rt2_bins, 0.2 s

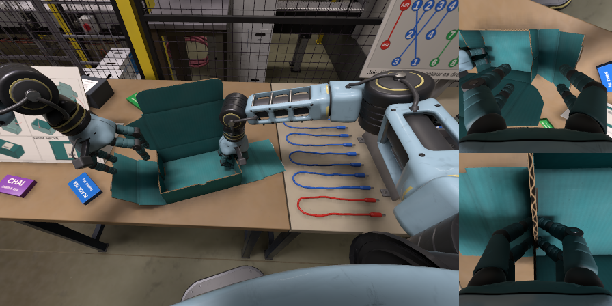R 466 -132 17, 1 1 -100, 1 100 1, 0, tips 19 -6 130, 19 8 129, -19 6 130, -19 -8 130. L 450 142 171, 0 -30 -96, 0 96 -30, 72, tips 18 44 129, 19 -45 130, -19 -45 130, -19 46 130. Base. Camera 119 -19 567, 56 -16 -81, -28 -96 0

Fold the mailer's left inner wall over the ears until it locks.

0 128 128 128 128 128 128 255 128 128 128 128 128 128 128 128 128 128 128 128 128 143 127 114 127 129 156 128 119 119 128 137 119 128 137 119 128 119 119 128 128 128
